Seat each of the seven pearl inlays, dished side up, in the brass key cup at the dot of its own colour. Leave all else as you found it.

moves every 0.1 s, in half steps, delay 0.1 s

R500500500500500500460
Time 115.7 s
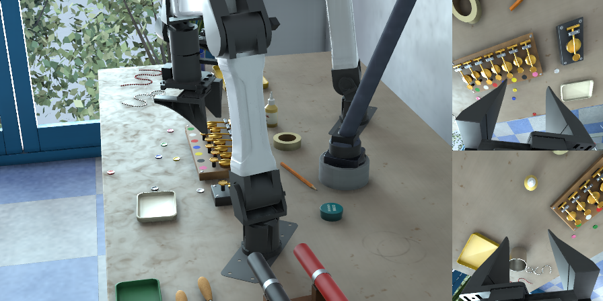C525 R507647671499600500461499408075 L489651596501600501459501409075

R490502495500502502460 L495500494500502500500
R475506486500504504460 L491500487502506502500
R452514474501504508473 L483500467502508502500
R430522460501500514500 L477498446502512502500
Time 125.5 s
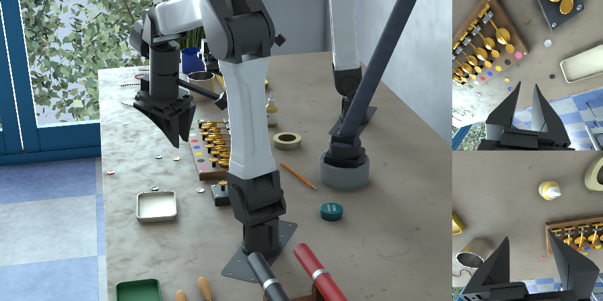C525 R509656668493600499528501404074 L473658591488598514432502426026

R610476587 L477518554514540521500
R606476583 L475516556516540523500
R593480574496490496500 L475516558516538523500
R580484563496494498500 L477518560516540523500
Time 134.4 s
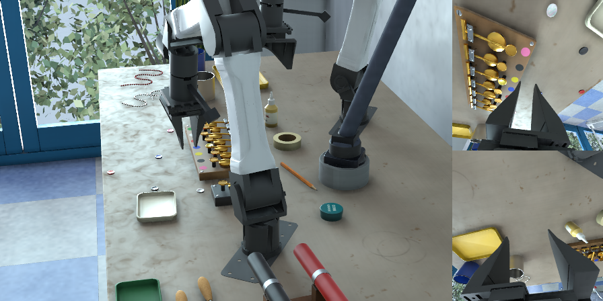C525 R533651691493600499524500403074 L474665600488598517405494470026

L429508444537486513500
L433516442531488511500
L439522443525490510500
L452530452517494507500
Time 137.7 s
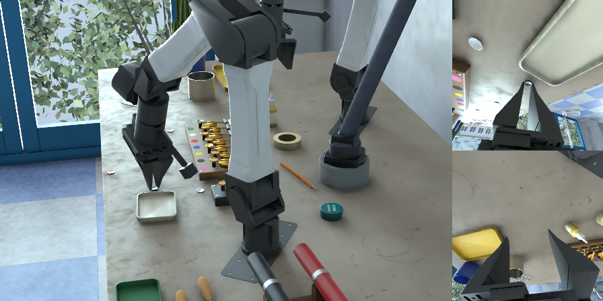C525 R533651691493600499524500403074 L460677579479594529411494454014

L527476482489496489500
L542454480481496488500
L555440487473498486500
L568442500467506487500
L573452512461512485500
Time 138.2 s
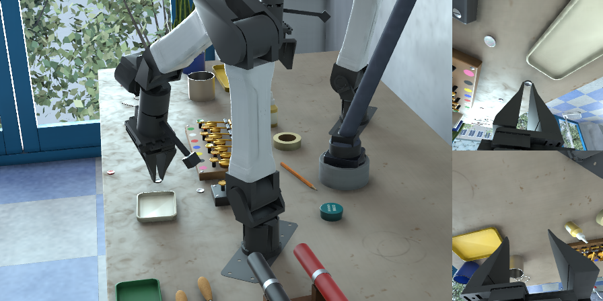C525 R533651691493600499524500403074 L464670581482595525410495456014

L576466518458516484500
L574474522458518484500
L574478524460518483500
L573482532463516485500
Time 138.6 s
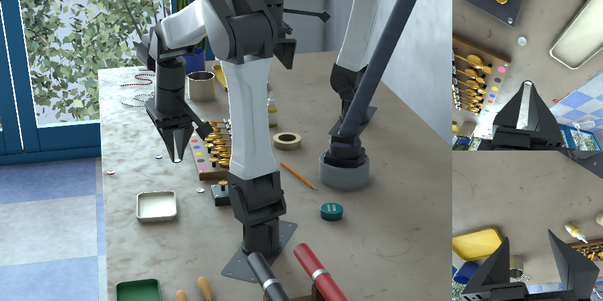C525 R533651691493600499524500403074 L475664589491599510405495468014

L574486542467514489500
L573492552473512490500
L565500553484510495500
L552508546492506499500
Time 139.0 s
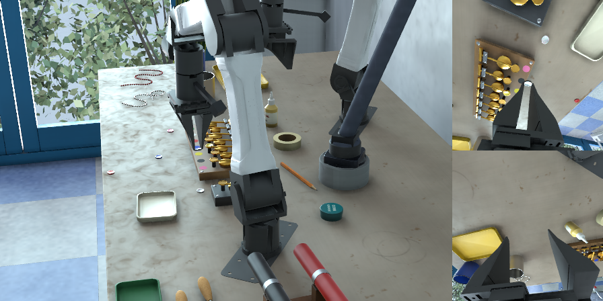C525 R533651691494600499524500403074 L485662599496600500402496478014

L537516529496504500500
L519518516498502500500
L509516507
hold
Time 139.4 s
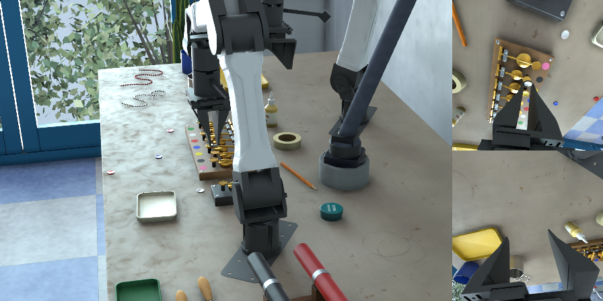C525 R533651691494600499524500403074 L490664602497600498402496481014

hold
hold
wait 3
L498510502
L498514504502498502500
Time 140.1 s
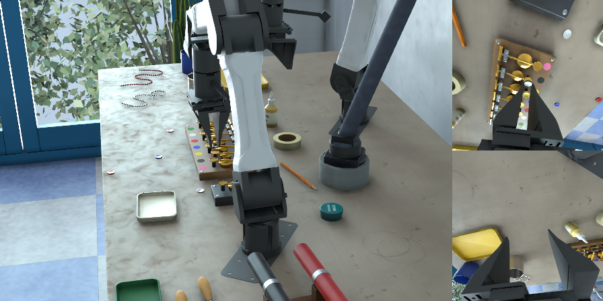C525 R533651691494600499524500403074 L490665603497600498402496481014

L498516502
L498516504
L495512512506498501500
L494510523510498503500
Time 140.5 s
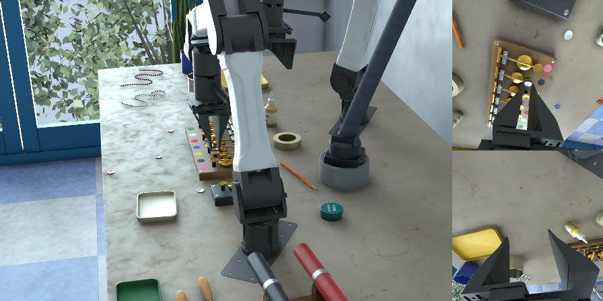C525 R533651691494600499524500403074 L490667602497600498402496481014

L492508527512500503500
L492508527
L494506519508500503500
L495506514506500501500
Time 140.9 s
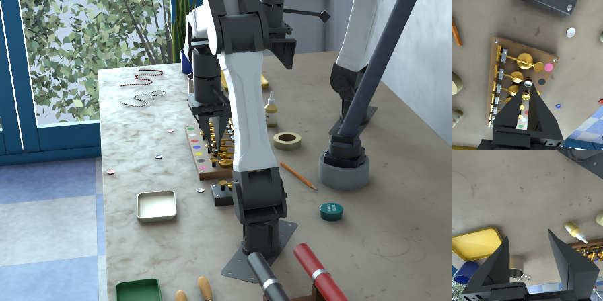C525 R533651691494600499524500403074 L489667603496600499402496481014

hold
L497506512
hold
hold
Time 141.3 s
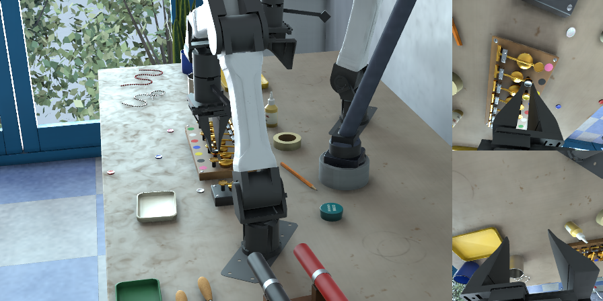C525 R533651691494600499524500403074 L490667603496600500402496481014

L495504514504500502512
hold
hold
hold
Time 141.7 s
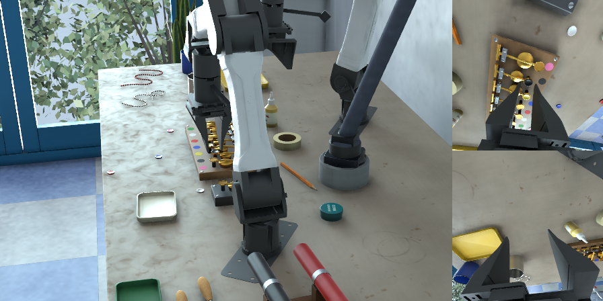C525 R533651691494600499524500403074 L489668604496600501402496481026

L498502504
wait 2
L492490501
L482480502500502502500
L458476520508500505500
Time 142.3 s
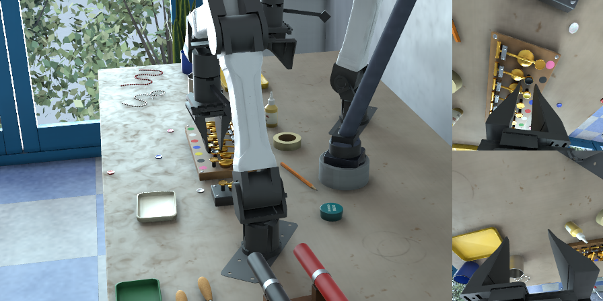C525 R533651691494600499524500403074 L489667605496600502402496481026

L431480536517496509500
L418490547527488512500
L416498551535482515500
L422500553540478517500
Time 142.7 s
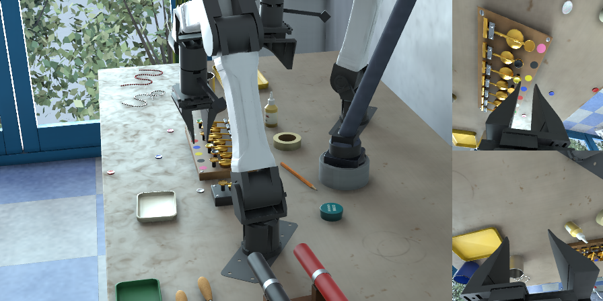C525 R533651691494600499524500403074 L479665609492599510403495475026

L424500553542478518500
L426500553542476518500
L426502553542478518500
L426512547537480515500
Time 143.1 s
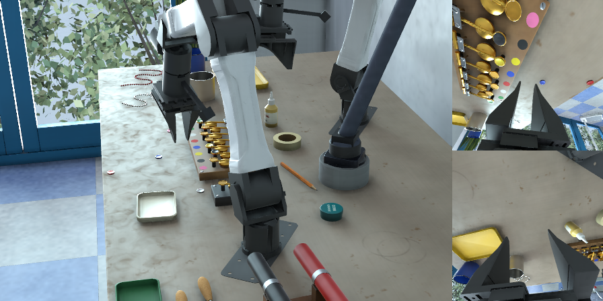C525 R533651691494600499524500403074 L469666614484596525407493464026

L427522540533482511500
L438530529
L455536518514494505500
L472536506506498501500
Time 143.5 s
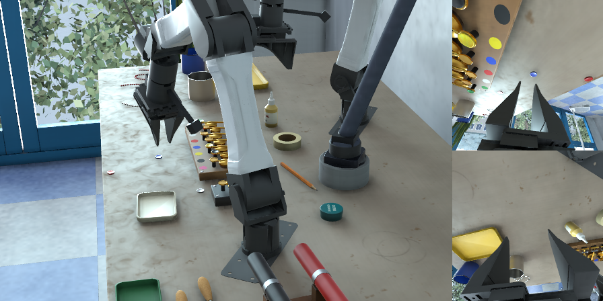C525 R533651691494600499524500403074 L460670616477592533410494456026

L488530501502500498500
L496520498500502498500
hold
hold
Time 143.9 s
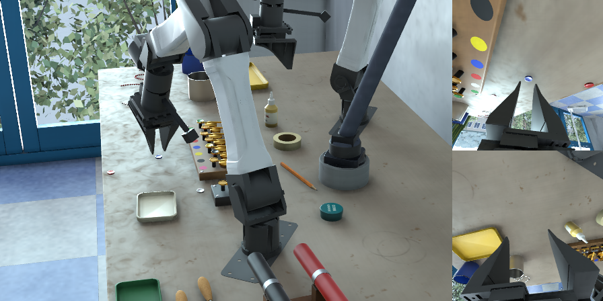C525 R533651691494600499524500403074 L459673616477592533411494455026

L498504504
hold
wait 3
L499508506
L499512508
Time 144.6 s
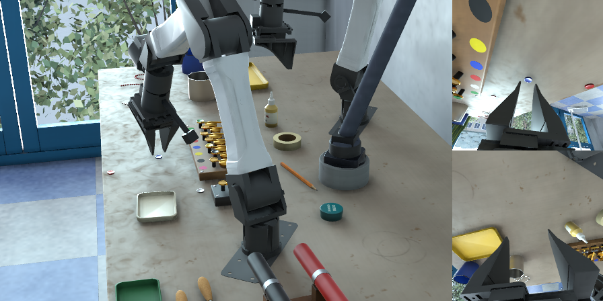C525 R533651691494600499524500403074 L459674616478592532411494455026

L499516508
L499518506502502500496
L498516504
L500514504
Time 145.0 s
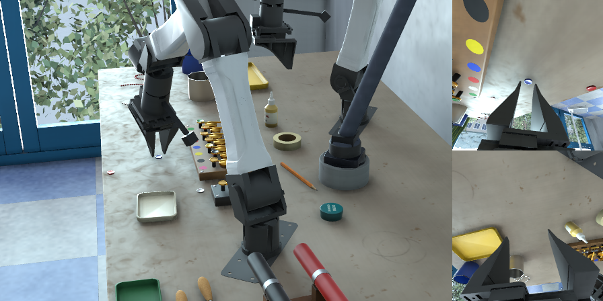C525 R533651691494600499524500403074 L458676616478592532411494455022

hold
L500508504500502500500
L498508504
hold
L498508504500502500490
hold
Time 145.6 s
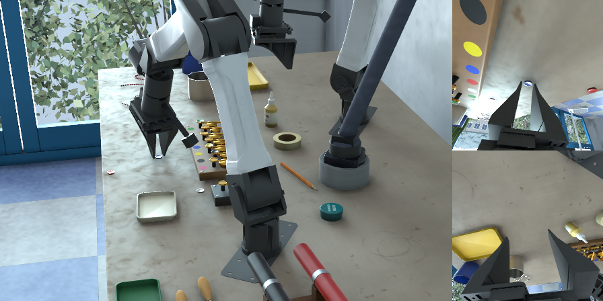C525 R533651691494600499524500403074 L459676616478592532411494456016

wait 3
L500508502502500500497
hold
hold
L511494489494502497500
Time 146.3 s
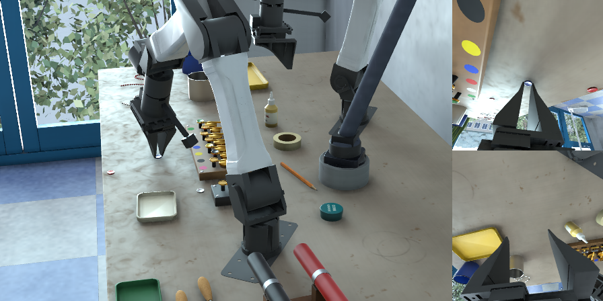C525 R533651691493600499524500403074 L458676616477592533411494456014

L522478476487502493500
L535458465477506490500
L547442460469510489500
L557442461463514487500
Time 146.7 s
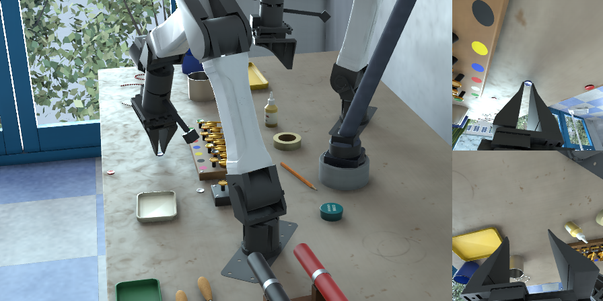C525 R533651691494600499524500403074 L461671615480593529410494458014

L563454462459520486500
L565470466456522484500
L567480468454522482500
L568482476458522482500
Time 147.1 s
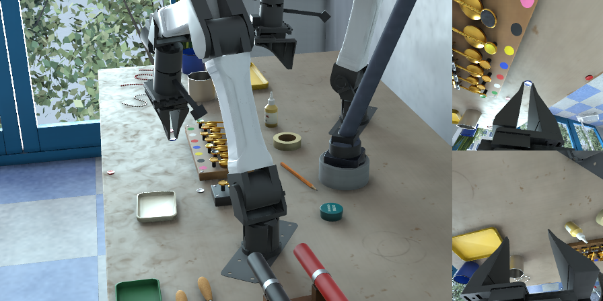C525 R533651691494600499524500403074 L470664616488598516405494469014

L571484482460520481500
L574488494467518485500
L575494504473514488500
L567504512483510491500
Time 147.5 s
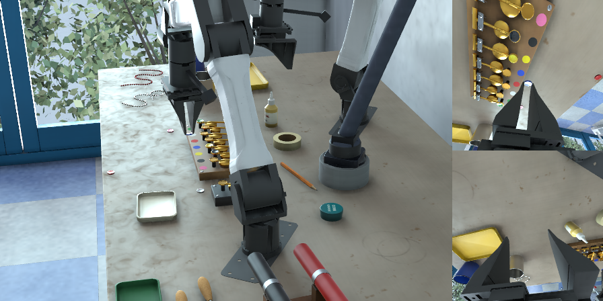C525 R533651691494600499524500403074 L480663618495600504402495479014

L556512517494506495500
L541516512
L527516508500502498500
hold
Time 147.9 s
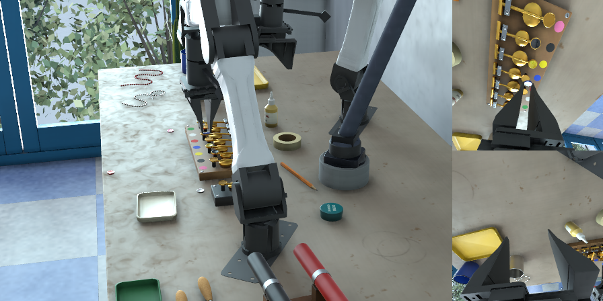C525 R533651691494600499524500403074 L486664619496600501402496482014

L506510503
hold
hold
hold
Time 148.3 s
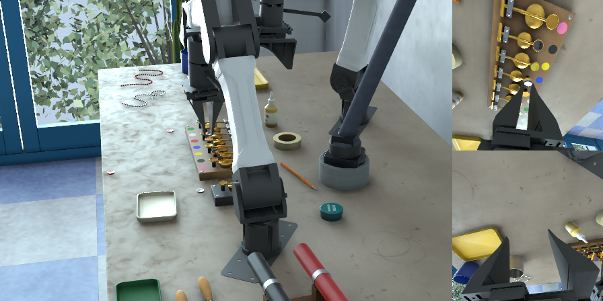C525 R533651691494600499524500403074 L486665619496600501402496483014

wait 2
L502508504
L503512506502498500500
L503514506
L501516506
L499514514506498499500
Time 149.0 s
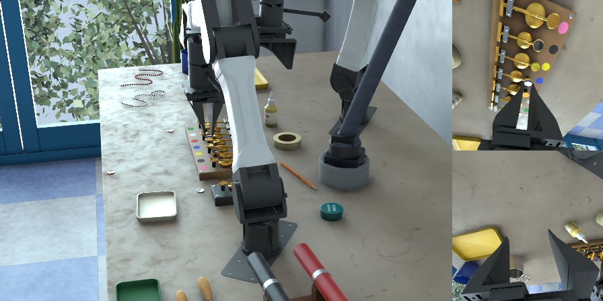C525 R533651691494600499524500403074 L486666619496600501402496482014

L498512524510498501500
L496510528512498501500
L496508528512500501500
L498508522510500501500
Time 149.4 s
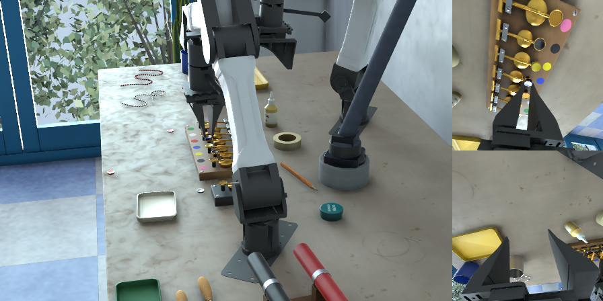C525 R533651691494600499524500403074 L486667620496600503402496482014

L500508518508500501500
L499508516
L499506516
hold
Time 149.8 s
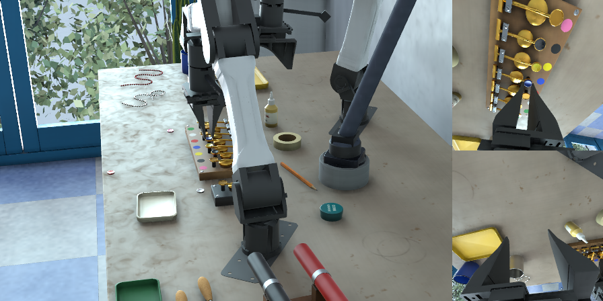C525 R533651691494600499524500403074 L486667620496600503402496482014

hold
L499506516506498499512
hold
hold
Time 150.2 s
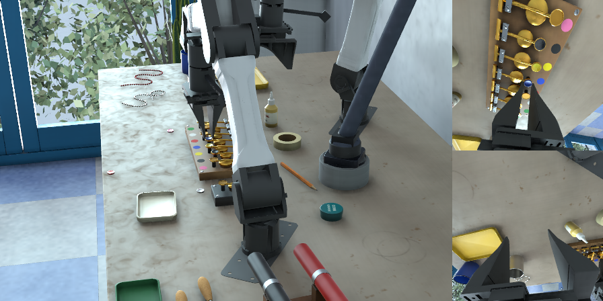C525 R533651691494600499524500403074 L486667621495600504402496482026

hold
L503502506502500500500
L503502506
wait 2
L494488501500502500500
L482476496
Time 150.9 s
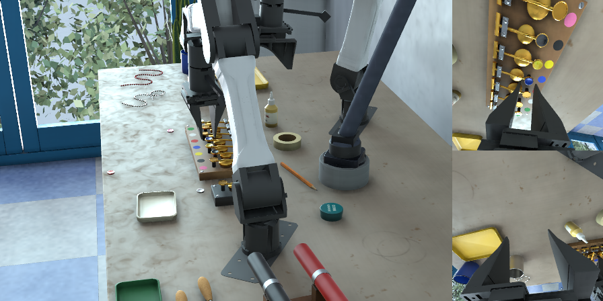C525 R533651691494600499524500403074 L486667622495600505402496482026

L453474490506500503500
L426482484511496507500
L406488478517484511500
L394494479523474514500
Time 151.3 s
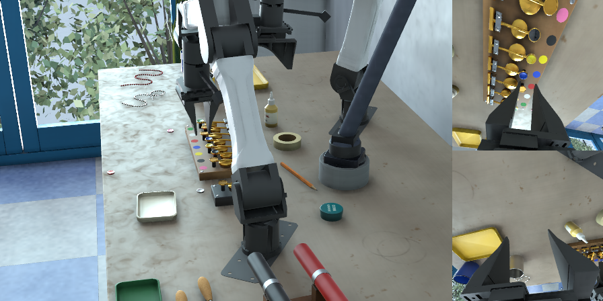C525 R533651691494600499524500403074 L479665620494600507402495479026

L396498481527466516500
L402498480530464518500
L408498482530464518500
L412498484528464518500
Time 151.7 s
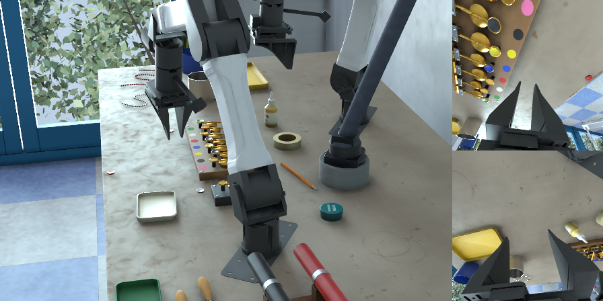C525 R533651691494600499524500403074 L464665613486598516408493462026

L412498484528464518500
L410498484527464516500
L408500478527466516500
L404504476527468516500
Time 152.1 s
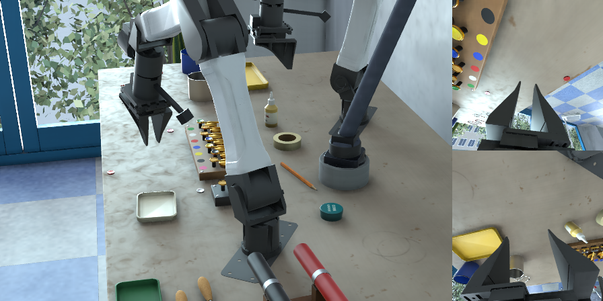C525 R533651691493600499524500403074 L452665607477595522417492445026

L405514472523474512500
L409522472519482510500
L426530476513488507500
L444532481508494503500
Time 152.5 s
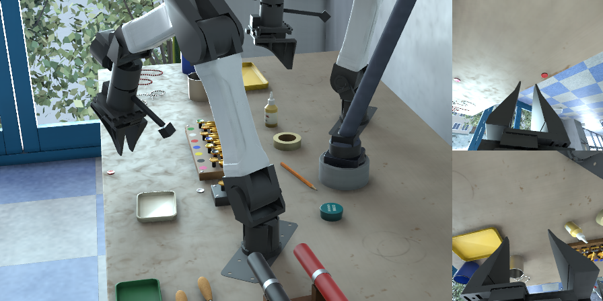C525 R533651691493600499524500403074 L440668601470592525425493435026

L469534487504498500500
L485528489502500498500
L496520496
hold
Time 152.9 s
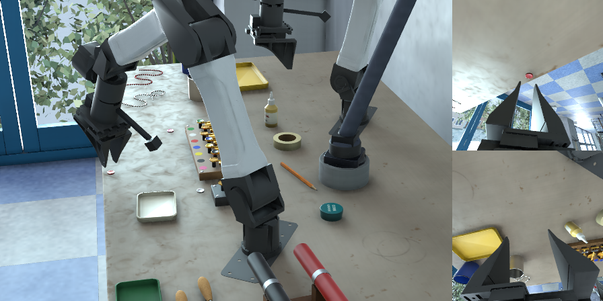C525 R533651691493600499524500403074 L435673597469592525427494432026

L498506504
hold
L498504504500502500500
hold
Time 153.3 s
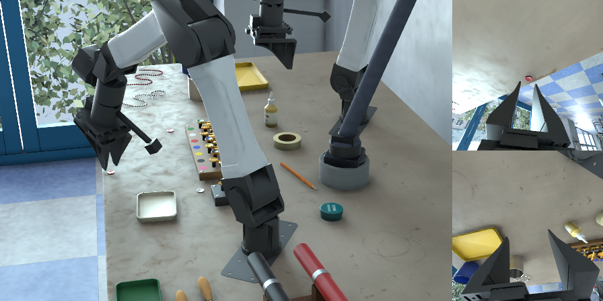C525 R533651691493600499524500403074 L435673597469592525427494432026

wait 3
L498500502
hold
hold
L496506504
L496512504
L496516504
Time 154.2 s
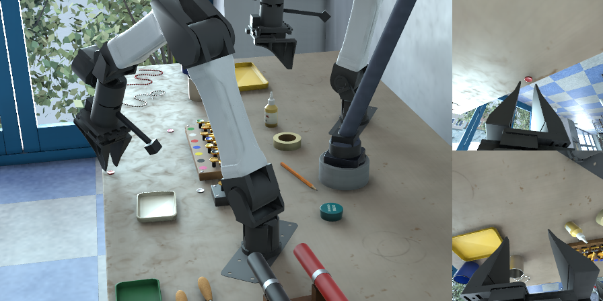C525 R533651691493600499524500403074 L435674598470592525426494432026

L496516504502502502496
L496516504
L498514504
L496510504502502500500
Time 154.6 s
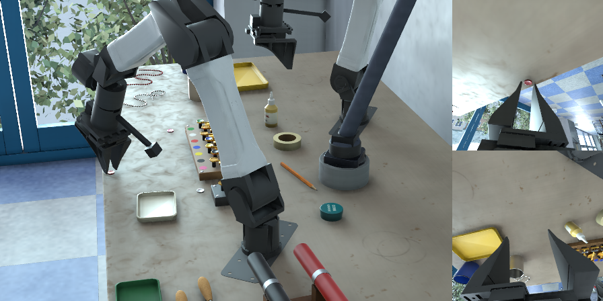C525 R533651691493600499524500403074 L435676597470592525426494433022

hold
hold
L498506504502502500490
hold
L501506506502502500500
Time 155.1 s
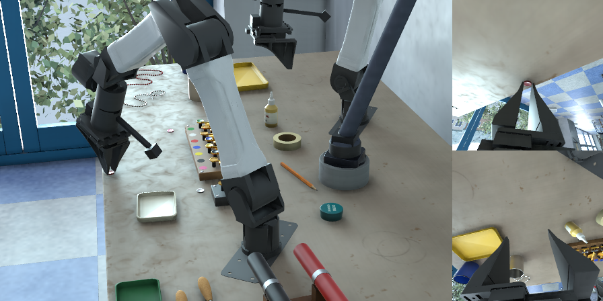C525 R533651691493600499524500403074 L435676597469592525427494432012

hold
hold
hold
L502498502500502498511
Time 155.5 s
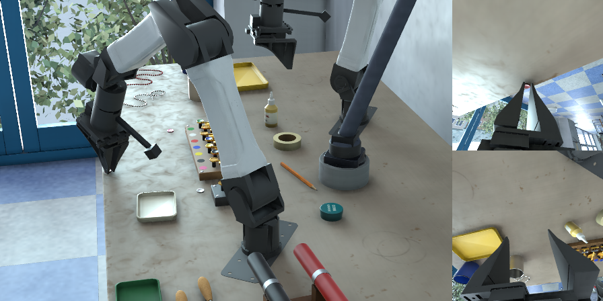C525 R533651691493600499524500403074 L435676598469592525426494433012

L502490500
L498488496
L498490496496500498500
L496494502
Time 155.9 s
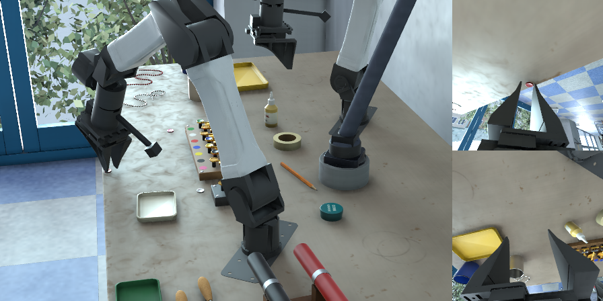C525 R533651691493600499524500403074 L435675599470592526426495433023

L493496511496502500500
L491502513498502500500
L489506511498502502500
L491512507
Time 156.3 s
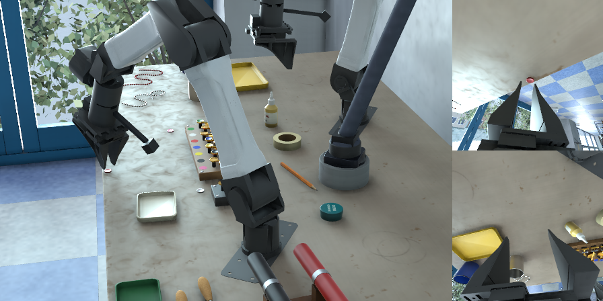C525 R533651691493600499524500403074 L434674601470592527426495433023

L496516502
L498516500
L498512498
hold
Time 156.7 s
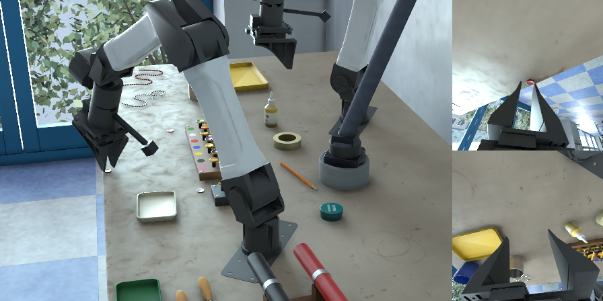C525 R533651691493600499524500403074 L434676601471592526426495433023

hold
L496508500
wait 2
L496508500498500502489
hold
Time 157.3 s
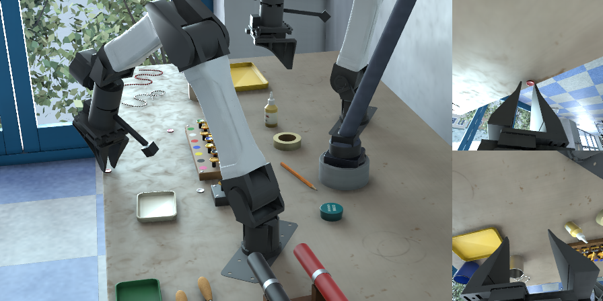C525 R533651691493600499524500403074 L434676601470592526426495433019

L498508502500500500500
hold
L500508502500500500497
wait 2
L510492495496500496500
L521474488493498493500
L541456488487500491500
